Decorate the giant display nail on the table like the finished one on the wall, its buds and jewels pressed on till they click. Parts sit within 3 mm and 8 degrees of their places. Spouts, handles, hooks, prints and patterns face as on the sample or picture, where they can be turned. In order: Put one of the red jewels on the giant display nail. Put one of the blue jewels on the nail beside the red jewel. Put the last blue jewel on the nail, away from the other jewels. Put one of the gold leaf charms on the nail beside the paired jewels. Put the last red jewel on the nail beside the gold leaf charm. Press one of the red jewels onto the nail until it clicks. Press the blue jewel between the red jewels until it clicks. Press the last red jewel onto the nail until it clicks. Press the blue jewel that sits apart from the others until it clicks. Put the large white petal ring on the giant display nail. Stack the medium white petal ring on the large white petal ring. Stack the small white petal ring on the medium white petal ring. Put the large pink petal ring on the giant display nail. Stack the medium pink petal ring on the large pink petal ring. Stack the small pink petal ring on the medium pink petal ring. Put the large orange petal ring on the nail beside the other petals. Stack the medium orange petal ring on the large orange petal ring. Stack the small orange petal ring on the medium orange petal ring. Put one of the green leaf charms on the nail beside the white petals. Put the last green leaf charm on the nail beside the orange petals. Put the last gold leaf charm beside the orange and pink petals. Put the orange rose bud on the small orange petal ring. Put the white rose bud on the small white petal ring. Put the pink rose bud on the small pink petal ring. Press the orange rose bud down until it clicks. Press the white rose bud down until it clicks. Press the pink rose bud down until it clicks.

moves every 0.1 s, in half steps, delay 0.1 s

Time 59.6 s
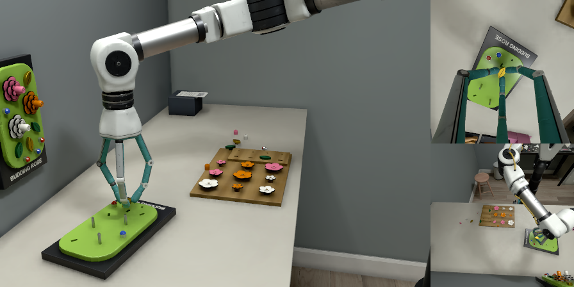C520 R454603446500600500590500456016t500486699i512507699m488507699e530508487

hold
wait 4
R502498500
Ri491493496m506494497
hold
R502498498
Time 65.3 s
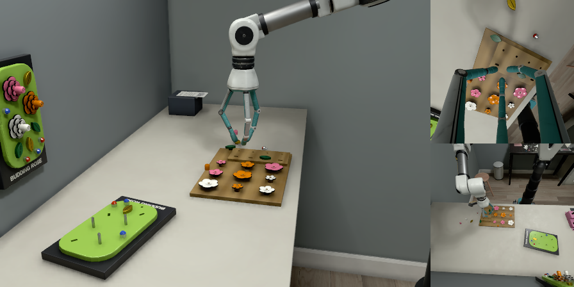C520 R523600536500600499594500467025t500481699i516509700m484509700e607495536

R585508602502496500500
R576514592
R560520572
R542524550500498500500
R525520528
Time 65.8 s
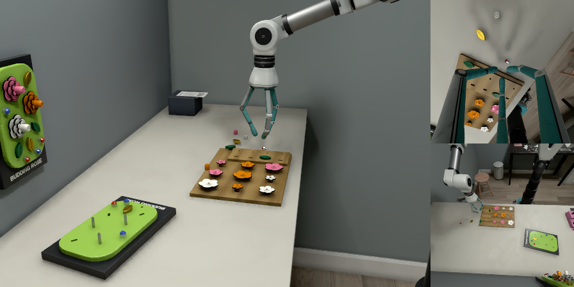C520 R537602553500600500595500468025t500481699i516509700m484509700e617493536

R512512511
hold
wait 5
R499496496
hold
hold
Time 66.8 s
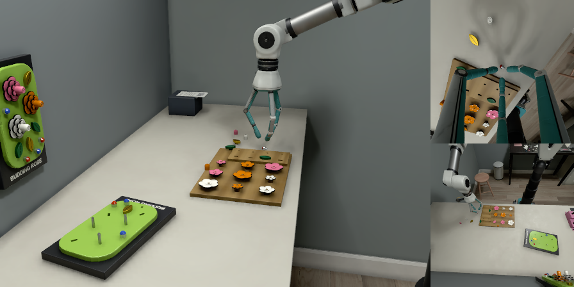C520 R539605555500600500595500469025t500481699i516509700m484509700e618493536

R496510501
R491524504500498500500
R489538506e463514500
R489540504e467516499
R494538501
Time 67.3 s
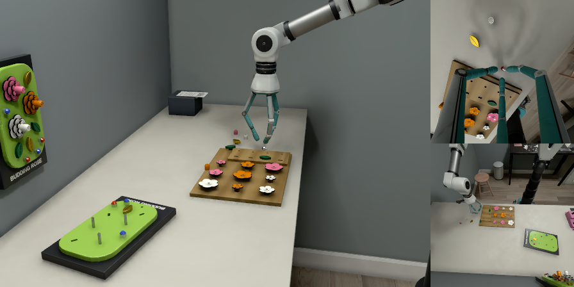C520 R537609556500600499595500470025t500481699i516509700m484509700e614495536

R500532500
R502520498
hold
hold
Rt500503500i497498500m503499500
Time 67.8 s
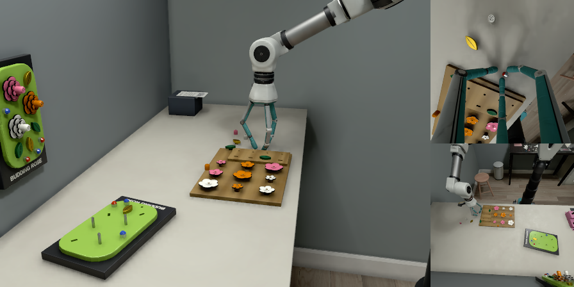C520 R537615557500600500595500470025t500481699i516509700m484509700e612497535

Rt500505500i495497500m505498500
hold
Rt500505500i496497500m504497500
Rt500503499i496498498m504497498
Rt500506498i492495497m508495497
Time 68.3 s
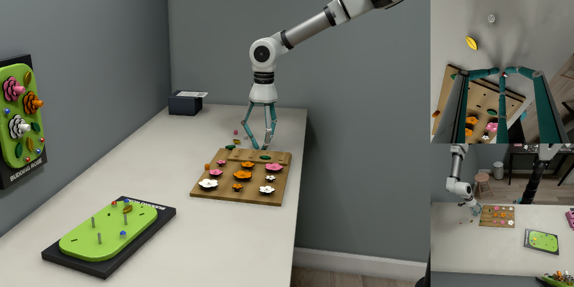C520 R537615556500600500595500470013t500488699i512506700m488506700e612497535

Ri492496497m508496497
Rt500504498i491496497m509497497
Rt500502499
hold
Rt500501500
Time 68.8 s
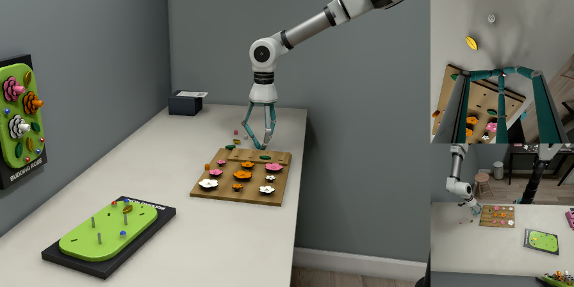C520 R537615556500600500595500470007t500493697i511503699m489504699e612497535

hold
hold
R499480494
R493462486500496502500
R475448462494490509500
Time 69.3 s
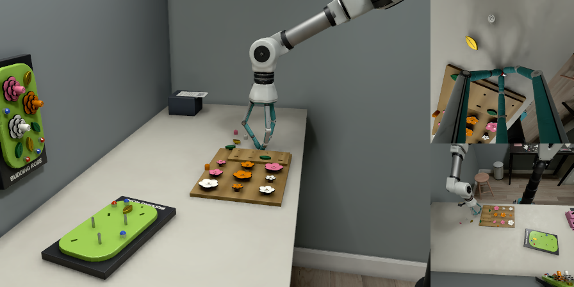C520 R537614556500600500595500470007t500492697i511503699m489504699e612497535

R457444434489480514500
R440454409483474521500
R428464395480470524500
R423478390480468526500i491498498
R420484385481466531500
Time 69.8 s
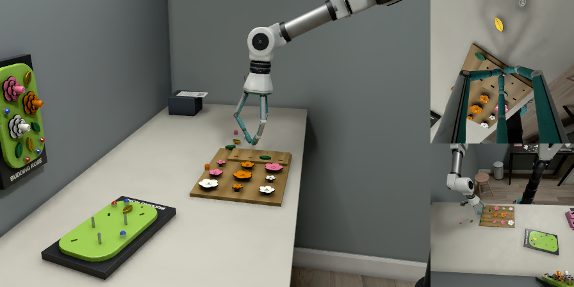C520 R527605544490599492598508482007t500492697i511503699m489504699e614495536

R420490385483466531500
R421490383485468534500
R422492385485468534500e476520497
R422492385486470536500e474520497
R422494385486470536500i491499497
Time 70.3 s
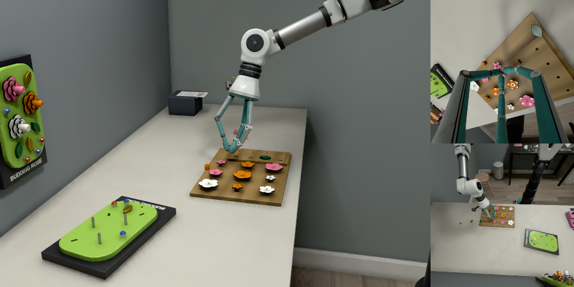C520 R508603517472592475595530505007t500492697i510503699m489504699e609499535

R420492385488470536500
R421494383490472537500
R420494385490472539500i491498497
R421494383491474541500
R421494383491474541500
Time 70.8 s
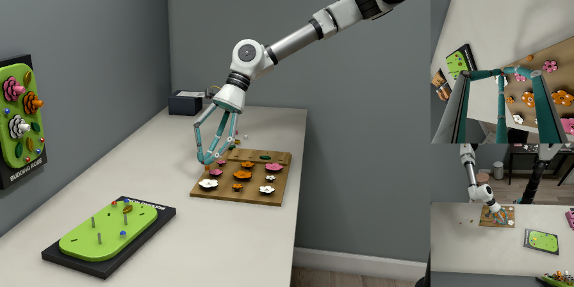C520 R492601496458582462583552519007t500492697i510503699m489504699e603504534

R421494383493476541500
R420496385495476542500t500501500
R420498385495478544500
R422502385497480544500
R427508394497482540500e468598448
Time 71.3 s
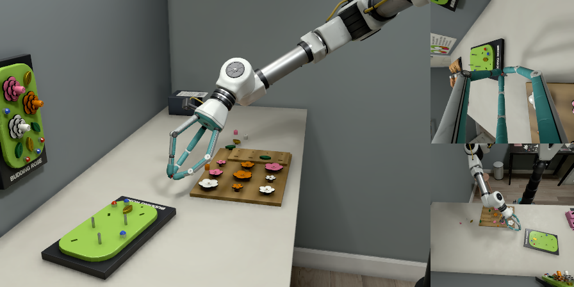C520 R474600472444566449561574529007t500492698i510503699m489504699e595518529

R436514407498486536500e473594445
R453518431498490528500
R471522453498494518500
R487516477500498510500
hold
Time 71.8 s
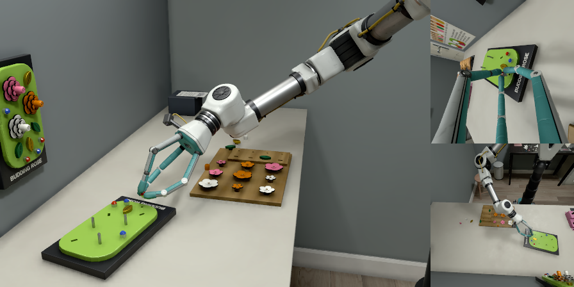C520 R461602455436551442539586533007t500492698i510503699m489504699e589535519

hold
hold
hold
R500504498
R500510498
R501512496
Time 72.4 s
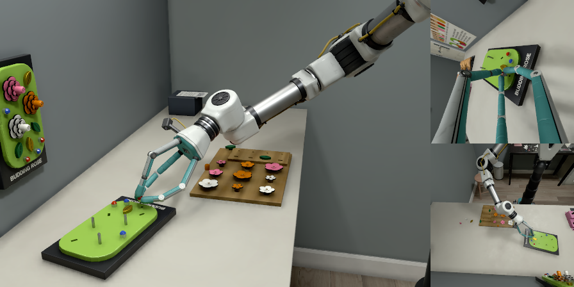C520 R460604454435550442537587533007t500492698i510503699m489504699e589538517

R500508492
R498506491
R498506491
hold
R501504496
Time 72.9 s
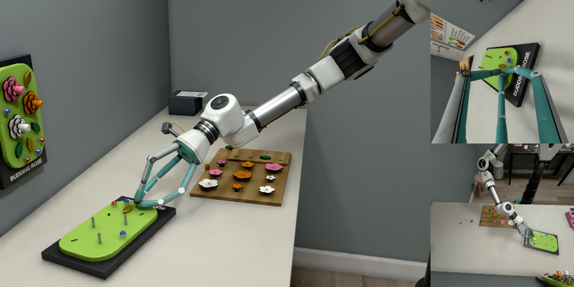C520 R460606453436550442537587533007t500492698i510503699m489504699e588539516

R502502498i490499497m508498498
R504502501
R504500501
R506500501
R506498501
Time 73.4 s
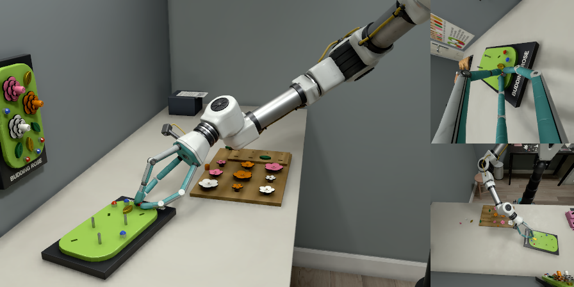C520 R460607453435550442537587533007t500492698i510503699m489503699e588540516

R506498501
hold
Ri490499496
hold
hold
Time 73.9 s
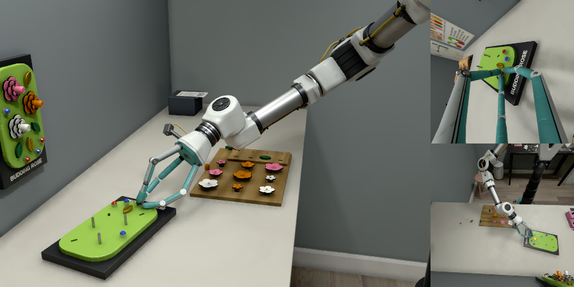C520 R461607454435550442537587533007t500492698i510503699m489503699e589540516

Rm509498497
hold
R502498498
Ri491498497
hold
hold
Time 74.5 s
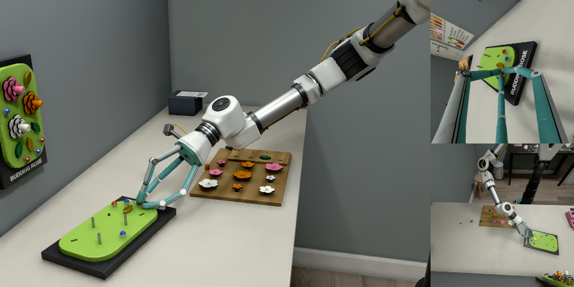C520 R461607454435550442537587533007t500492698i510503698m489503699e589540516

Ri495499499m505499499
Rt500501500i500501500m500500501
Rt500499500i501501500m499501500
Rt500498500i501501500m499501500
Rt500497500i502501500m498502499
Rt500497500i502502500
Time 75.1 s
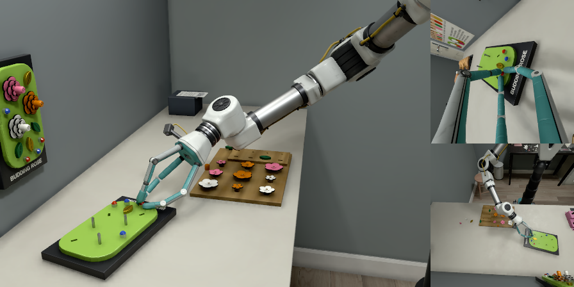C520 R461607454435550442537587533009t500491698i511503699m488503699e589540516

Rm498502500
Rm498502500
R501490496i502503500m498503501
R501474496
R499464494505500495500
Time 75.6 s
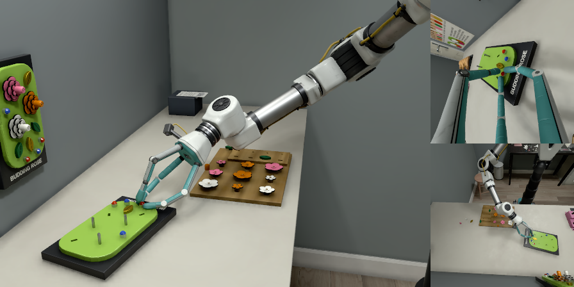C520 R461607454436550442537587533014t500488698i513505698m486505699e589539516

R497462493513498486500t500499501i500501501m500501500
R498470491523498476500t500500502i498501501m505500500
R495480493529498469500t500501502i497500501
R495484495532500466500t500503500i496499500m505499500
R495488497532500464500t500505500i496498500m504498500
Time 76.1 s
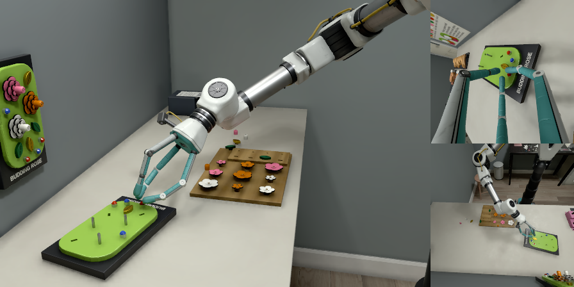C520 R460602453441561447545579541013t500488700i512507699m489506699e580525522

R495488495533502462500t500505500i496498500m504497500
R495490497535502462500t500504500i497498500m504497500
R493490494535502462500t500505500i496498500m504497500e404416461
R493490494534500464500i496498500m504498500e406430451
R493492492532500464500i496498500m504498500
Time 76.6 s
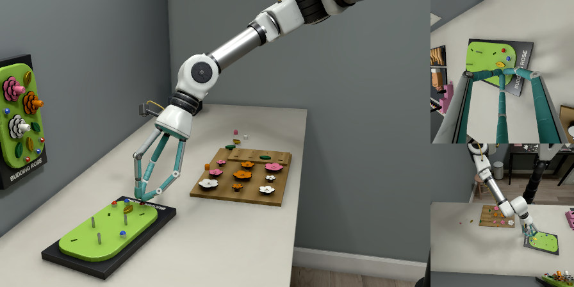C520 R460602453462586465564552557000t500495700i507504699m494504700e556500518

R493492492534500464500t500502499i499499500m502499499
R494494491532500464500t500507498i494496498m507495497
R492492490534500464500i494496497
R494494491532500466500m507495497
R494494489529500469500
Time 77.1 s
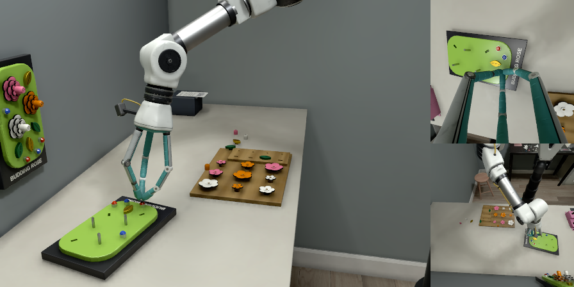C520 R460602454485598486573521565000t500496700i505504700m495504700e539492503

R496496491523500476500
R497498493518500483500
R499498496510500490500
Rt500505498
Rm507496497
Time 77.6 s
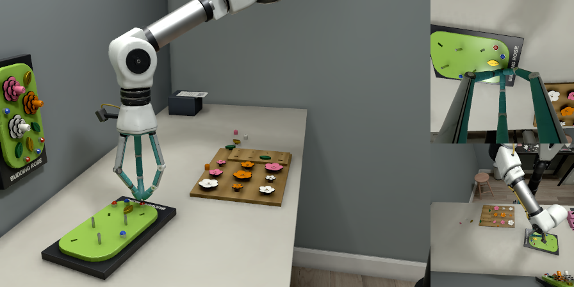C520 R460602453499600499574501567000t500496700i505504700m495504700e531491493

hold
hold
R503504497
R503510495
R503512495
R501512496
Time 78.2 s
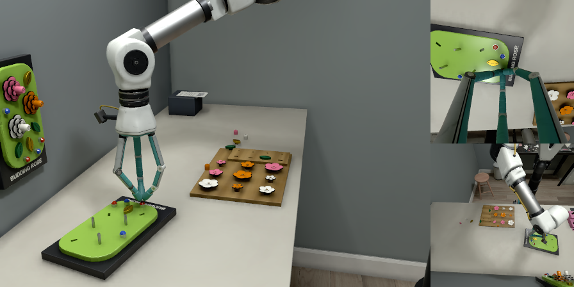C520 R460603453500600500574500567000t500496700i505504700m495504700e531492493

R501510496m506496498
R502510498
R502512498t500507496i491494496m510494495
R502516498t500507497m510493495
Rt500508497
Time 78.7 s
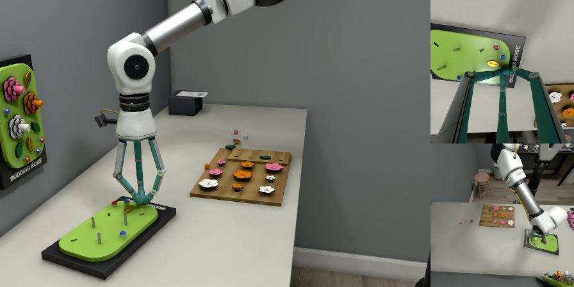C520 R460605453499600500574501567000t500497699i505504699m495504700e530494493

hold
Rm510492496
hold
hold
R502496498
R498480502
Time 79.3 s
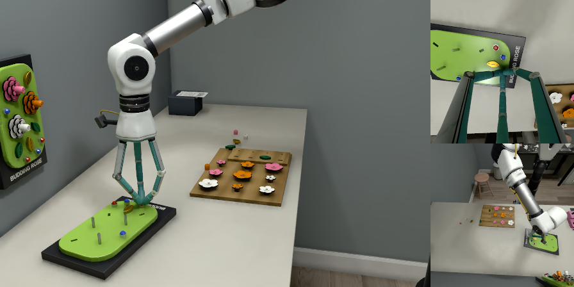C520 R460605453499600500574501567000t500497699i505504699m495504700e530494492

R476474509
R454476515t500509497i490493496m511493495
R450490516t500510497i489493496m512492495
R459506512t500511496i488492495m514491494
R476512505t500512495i486491494m515490493
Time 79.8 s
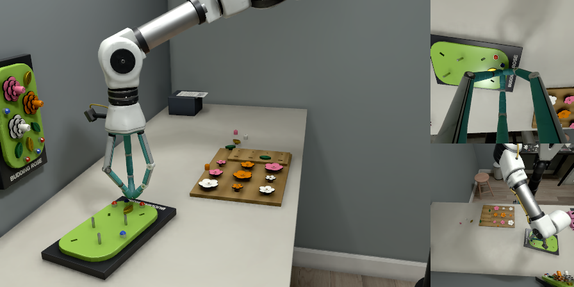C520 R453603456500600500574500567000t500497699i505504699m496504700e528495489

R492512500t500513495i485490493m516489492
R498510500502500500500t500514494i484490492m517489491
R500510500t500511496i487492494m514491494
R502512498t500504499i496497498m506496498
R502514498t500508498i492494497m510493496
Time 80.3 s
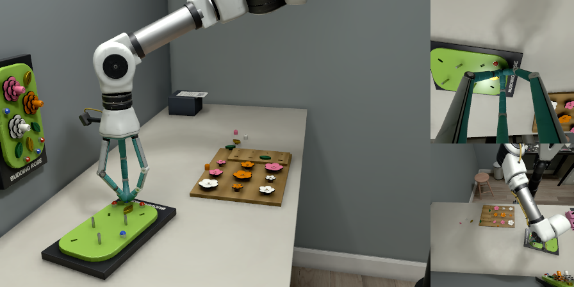C520 R451605456500600500574500567000t500497699i505504699m496504700e527497487

hold
Ri491493496
hold
hold
R504500499t500507498
R500488498
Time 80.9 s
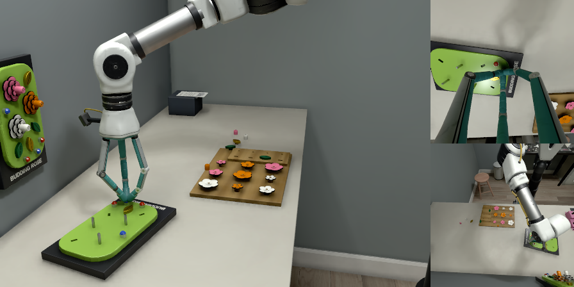C520 R451605456500600500574500567000t500498699i505505700m496505700e527497487

R485482493
R470480485t500508497i490493496
R465488480t500509496i489492495m512491494
R473500484t500511496i488492495m513491494
R484508488t500512495i486491494m515490493
